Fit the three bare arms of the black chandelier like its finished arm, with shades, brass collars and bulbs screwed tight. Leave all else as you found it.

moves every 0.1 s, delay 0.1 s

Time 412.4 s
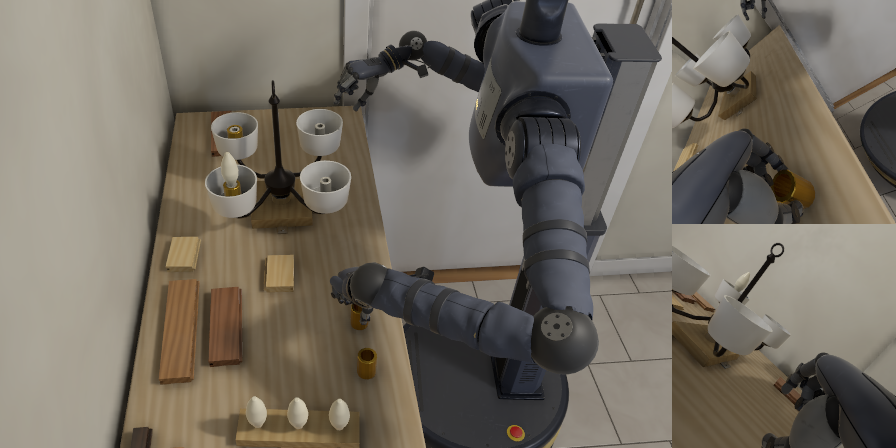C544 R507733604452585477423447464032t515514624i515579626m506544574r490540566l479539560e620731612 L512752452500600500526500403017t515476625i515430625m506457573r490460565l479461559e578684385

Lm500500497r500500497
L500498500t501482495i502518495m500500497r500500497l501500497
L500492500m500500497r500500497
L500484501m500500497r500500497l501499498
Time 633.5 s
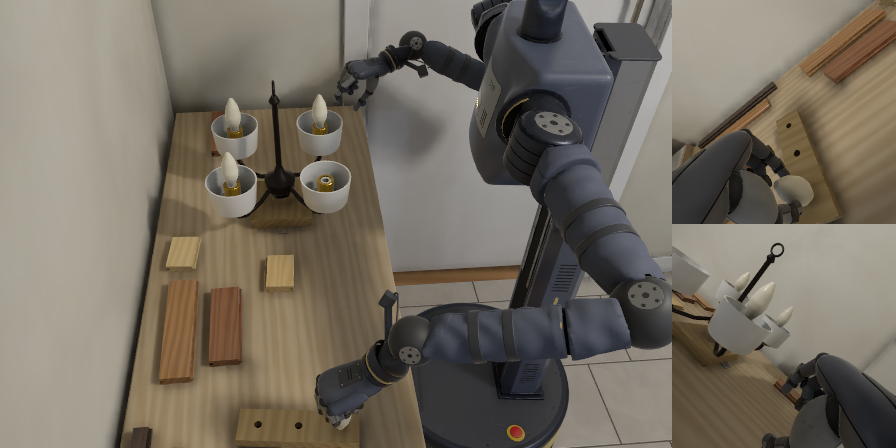C544 R507733604452585477423447464032t515514624i515579626m506544574r490540566l479539560e620730612 L502741392500600500599500511014t515475624i515436625m506456569r490460561l479460555e602668384

L500468502m500500497r500499497l500500498
L499460506500502500500
L499454513500505500500m500500497l500499498
L498452521500507500500
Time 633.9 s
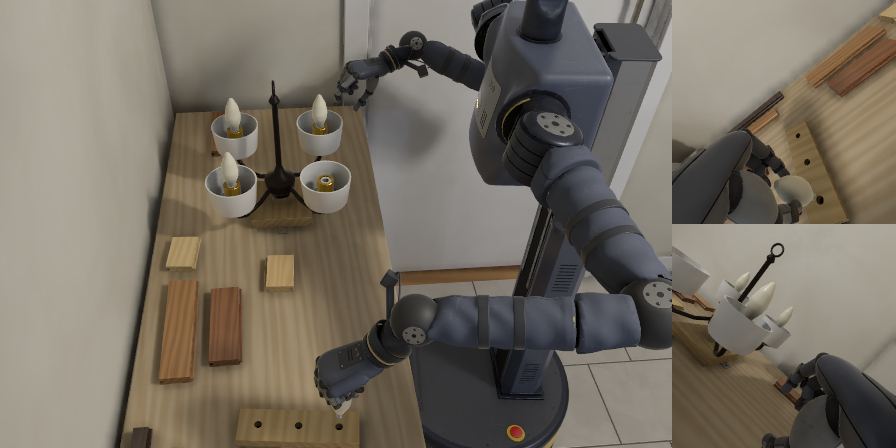C544 R507733604452585477423447464032t515514624i515579626m506544574r490540566l479539560e620730612 L502726394500600500600500509014t515475624i515436625m506456566r491460558l479460553e605669385

L497453526500509500500m500499497r499499499e494501498
L494459532500509500500e485501497
L490467539500509499500r499499499l500499499e476497495
L485477545500509499500e468490494
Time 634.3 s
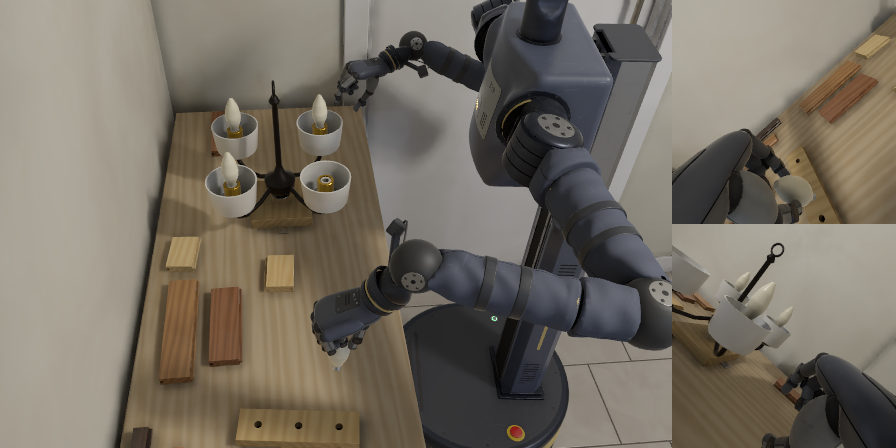C544 R507732604452585477423447464032t515514624i515579626m506544574r490540566l479539560e620730612 L500707407499600500600501496015t515475624i515436625m506455563r490459557l479459552e599668383

L483487548500509499500e464489495
L482493550500508500500r500498499e460489497
L481496551501507500500
L482496551501508500500
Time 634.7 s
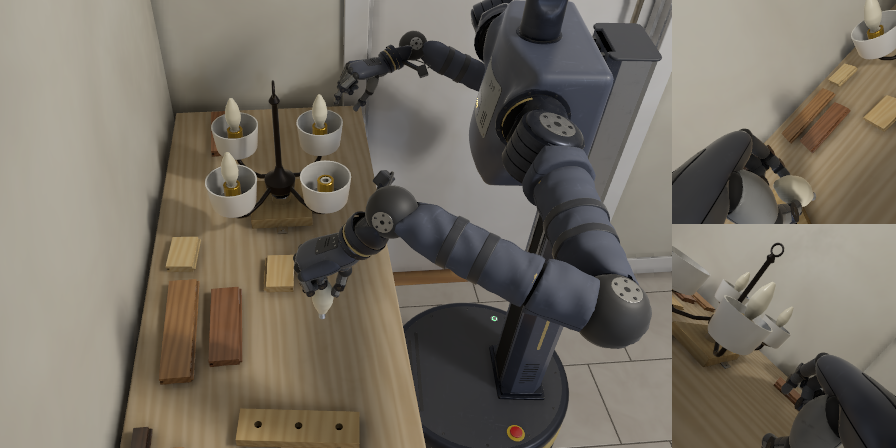C544 R507733604452585477423447464032t515514624i515579626m506544574r490540566l479539560e620730612 L492701428500600499599499483015t515475624i515436625m506455563r490457556l478458551e581663382

L485496552500508501500
L488497552500508501500
L491497553500508500500e456485512
L494497553500507500500
